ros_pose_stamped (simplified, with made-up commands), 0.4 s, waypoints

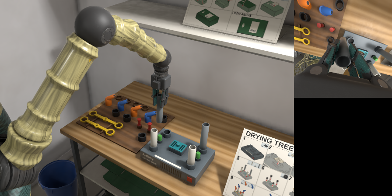R 758 -352 249, 0 0 -100, 0 -100 0, 28. Camera -210 -933 988, 70 47 -54, 56 -83 0
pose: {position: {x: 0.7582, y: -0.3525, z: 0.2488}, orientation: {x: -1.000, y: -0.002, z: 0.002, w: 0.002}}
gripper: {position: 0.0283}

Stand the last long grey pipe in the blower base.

pose: {position: {x: 0.7531, y: -0.3997, z: 0.2245}, orientation: {x: -1.000, y: -0.003, z: -0.002, w: 0.001}}
gripper: {position: 0.0173}
